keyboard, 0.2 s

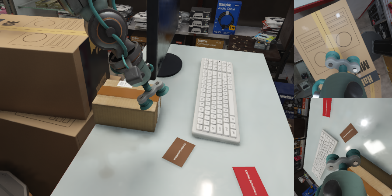R 20 308 421, 49 87 5, -76 46 -46, 40. L -456 145 879, 23 94 -25, -75 1 -66, 40. Camera 1227, 0 59 81, 100 -1 0

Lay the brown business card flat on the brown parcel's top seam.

R> d20 f16 s7 k5 q6 j4
